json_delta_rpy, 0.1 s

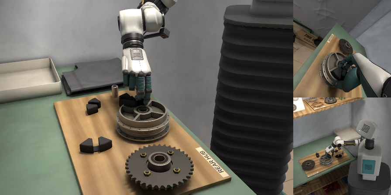R 419 -359 92, 9 -3 -100, 87 50 7, 32, tips 19 13 125, 26 71 126, 6 49 120, -10 43 56, -21 42 51. Base. Camera 1164 -125 471, -86 -25 -44, -28 96 0

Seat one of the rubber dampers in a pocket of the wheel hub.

{"arm": {"thumb": {"thumb_x": 0.0, "thumb_y": 3.0, "thumb_z": 0.1}, "index": {"index_x": -2.0, "index_y": -1.1, "index_z": -0.4}}}
